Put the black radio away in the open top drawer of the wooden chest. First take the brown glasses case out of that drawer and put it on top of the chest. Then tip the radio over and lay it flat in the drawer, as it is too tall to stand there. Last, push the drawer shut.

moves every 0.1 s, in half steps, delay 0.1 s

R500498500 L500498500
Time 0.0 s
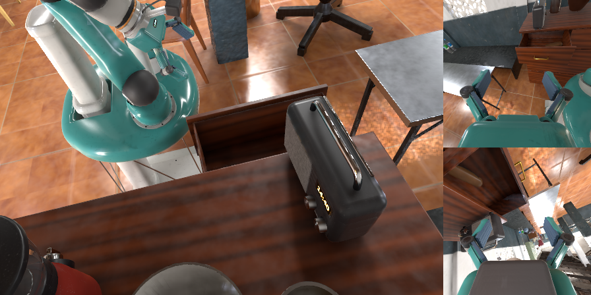C554 R467606388556581516513472595096e389576431 L486604509551529419414525455096e387575544

R503510497499496504500
R506528489494490511500
R512546483490486518500
R515558480488482524500
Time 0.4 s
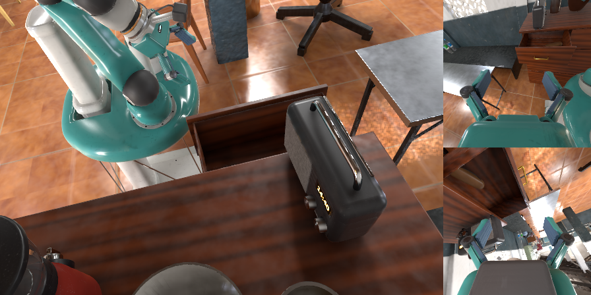C554 R468610386551585517509475596096e389576427 L486604509551529419414525455096e387575544

R517564480487482527500
R518564483485482527500
R520564483483482526500
R519562485483482526500
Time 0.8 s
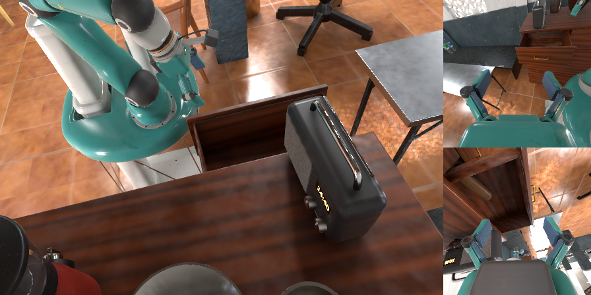C554 R472624382531594513499486599096e392575413 L486604509551529419414525455096e387575544

R521560486485482527500
R521560486485482527500
R523562488483482526500
R523560488483482526500
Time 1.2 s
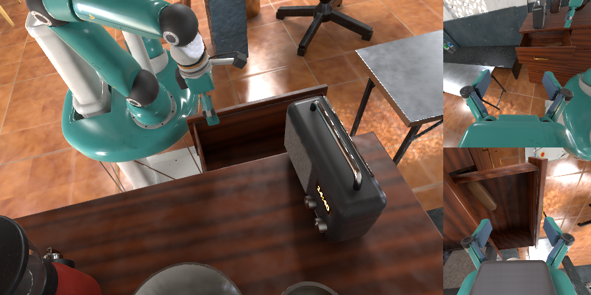C554 R477640379507600503486498599096e405574399 L486604509551529419414525455096e387575544

R521558488483482526500
R521558488483482526500
R523558488483482526500
R523558486483482526500
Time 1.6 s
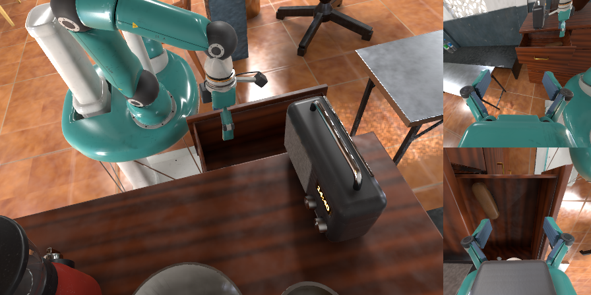C554 R482653376487599491472505596096e422575393 L486604509551529419414525455096e387575544

R524556485483484526500
R522556484481484525500
R522556484482482524500
R523554480482482524500
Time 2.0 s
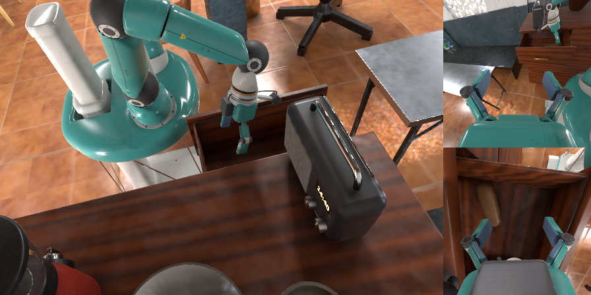C554 R487666372470592475458511590096e441579390 L486604509551529419414525455096e387575544

R520548477483484522500
R517542478485486520500
R511526485489492513500
R504510493
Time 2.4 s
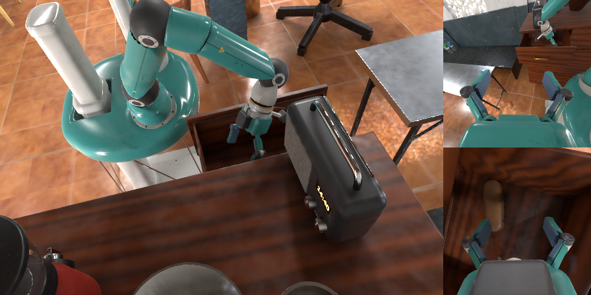C554 R491675368460584463448513585096e454584389 L486604509551529419414525455096e387575544

hold
hold
hold
hold
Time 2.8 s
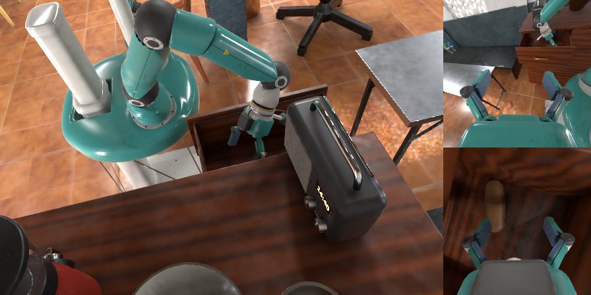C554 R491676368460583462448513584096e456585389 L486604509551529419414525455096e387575544

hold
R498494499
hold
hold
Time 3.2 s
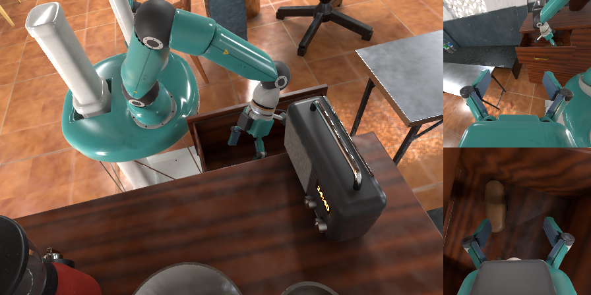C554 R491675368460583462448513584096e456585389 L486604509551529419414525455096e387575544

R501500498499498502500
R506510487494494506500
R511522472487492513500
R518530451484488518500
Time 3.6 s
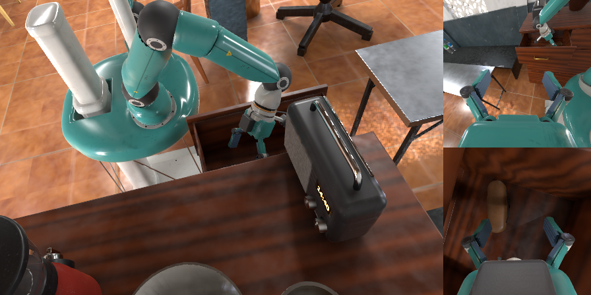C554 R492677366458581458445514582096e457586389 L486604509551529419414525455096e387575544

R521532435481486519500
R513532433482490515500
R502534442489494509500
R495538458495496503500
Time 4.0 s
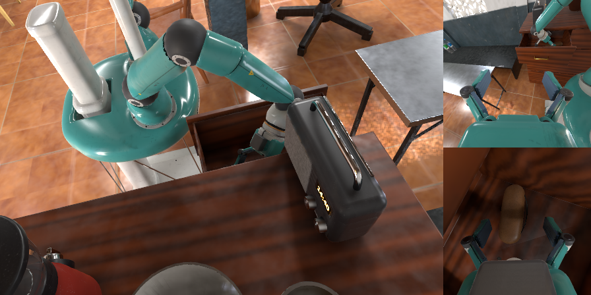C554 R495684353452569446437516576096e468595386 L486604509551529419414525455096e387575544

R490544474
R489544482
R492536487
R494520492
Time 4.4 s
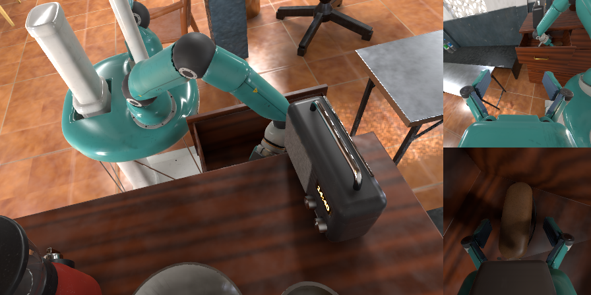C554 R493695347452568444436517575096e472602382 L486604509551529419414525455096e387575544

hold
hold
R500498500500500500460
R500498500500500500460
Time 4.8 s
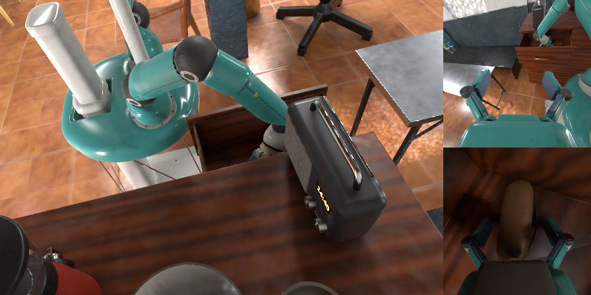C554 R493696346453568444436517575096e473602382 L486604509551529419414525455096e387575544

R500498500500500500460
hold
R500498500500500500460
R500498500500500500460
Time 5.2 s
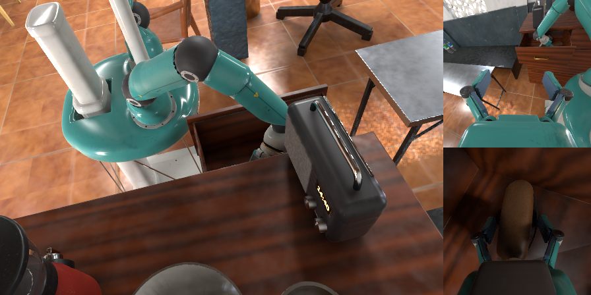C554 R493696346453568444436517575075e473603382 L486604509551529419414525455096e387575544

R500498500500500500490
R498498499500500500490
R498498499500500500490
R498498499500500500490
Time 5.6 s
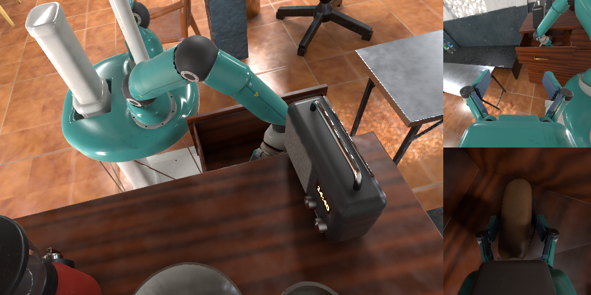C554 R493696347453568444436517575070e473603382 L486604509551529419414525455096e387575544

R498498499500500500490
hold
hold
hold
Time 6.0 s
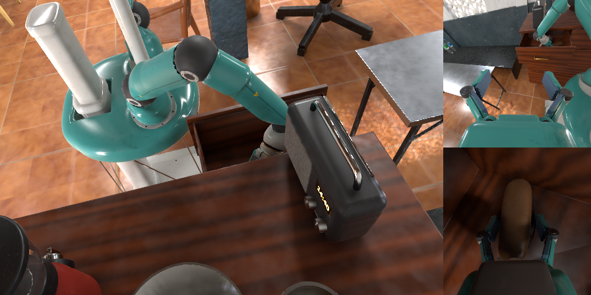C554 R493696346453568444436517575069e473602382 L486604509551529419414525455096e387575544

hold
R501474504501500498500
R502448513
R500434534503496499500
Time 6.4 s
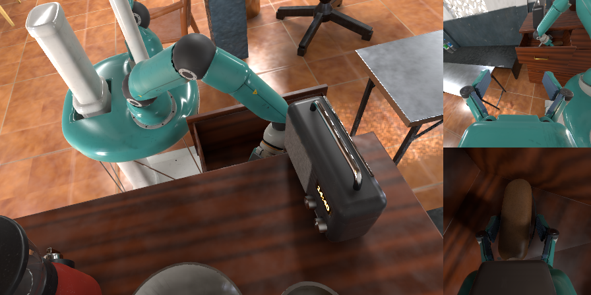C554 R493691348454569444436518575069e470599383 L486604509551530419414525455096e387575544

R497432554505492497500
R496424564508488496500
R492418565509486497500
R487416561509484497500
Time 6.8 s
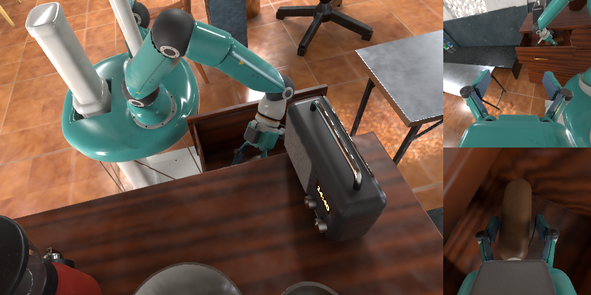C554 R493677359459572444431516571069e463590388 L486604509551530419414525455096e387575544

R482414555508482496500
R481416546507478498500
R480416536507474498500
R480416517505470497500
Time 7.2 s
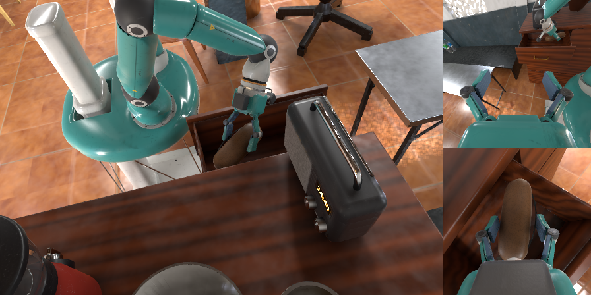C554 R489657371472577442420514558069e443578393 L486604509551530419414525455096e387575544

R482418498503466497500
R485432481503468499500
R492450472503474499500
R496474480500486500500
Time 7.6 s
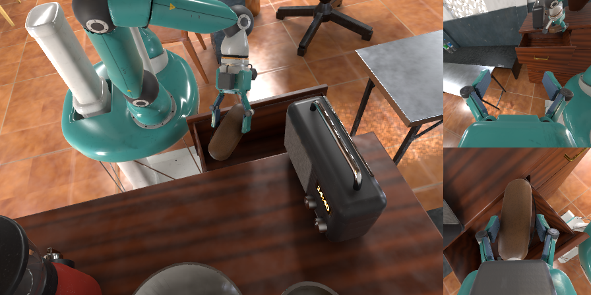C554 R486643368488579440409515538069e425575393 L486604509551529419414525455096e387575544

R499490491498494499500
hold
hold
R499488483501492498500
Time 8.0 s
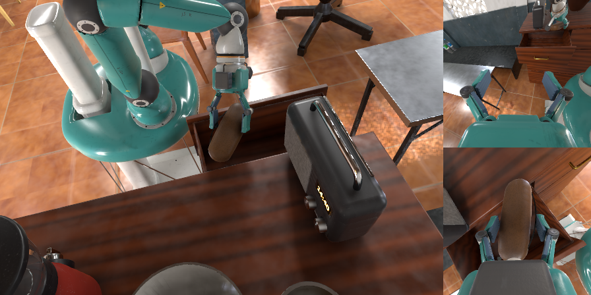C554 R486642367490578439408515535069e424575393 L486604509551529419414525455096e387575544

R499478464501480498500
R497472444501472498500
R499474432501468496500
R503476425501466496500
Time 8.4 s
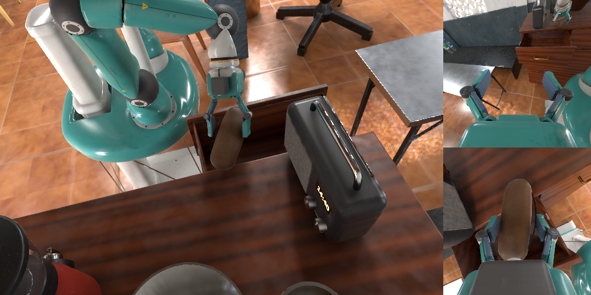C554 R485638358500579439403516520069e417575393 L486604509551529419414525455096e387575544

R504480423499466497500
R506484424497466497500
R507488427495468496500
R506490430495470496500
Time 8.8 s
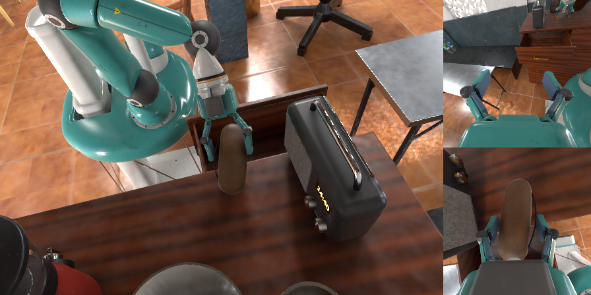C554 R487635339519578441402518493069e410573399 L486604509551529419414525455096e387575544

R506494435494470498500
R510496438492472498500
R510500442490474497500
R510504449490476497500
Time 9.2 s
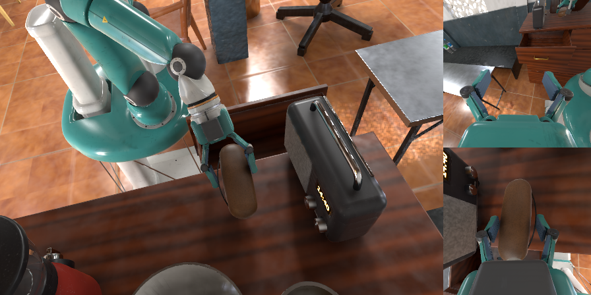C554 R488634327531576442405519474069e413573401 L486604509551529419414525455096e387575544

R509508452492478498500
R507512458492482498500
R506514462492484498500
R503518470492486498500
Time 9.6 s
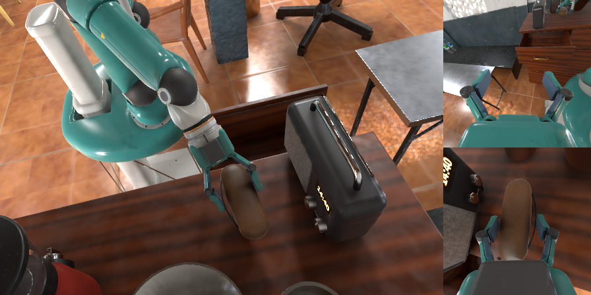C554 R490637317542571444412518457069e419573399 L486604509551529419414525455096e387575544

R504520476492488498500
R501526484494492498500
R499530489
R499534496
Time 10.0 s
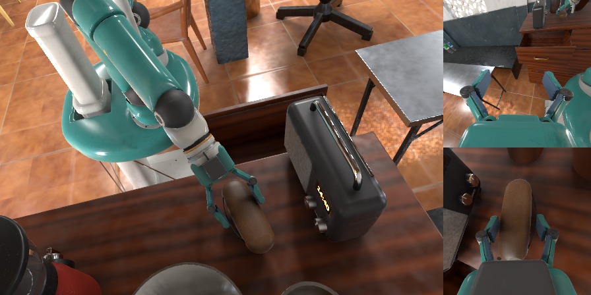C554 R491642313546569444415517451069e422574397 L486604509551529419414525455096e387575544

R500532500
R500518500
hold
hold
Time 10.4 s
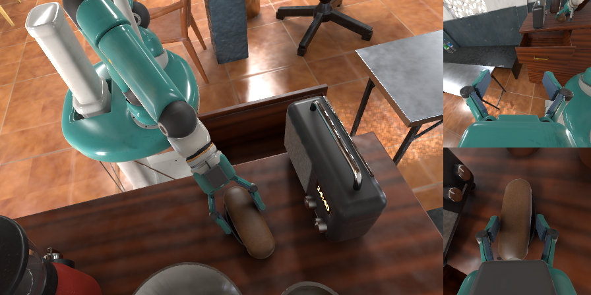C554 R491648312547568444415518451069e424574394 L486604509551529419414525455096e387575544

R498500499499498502527
hold
hold
hold
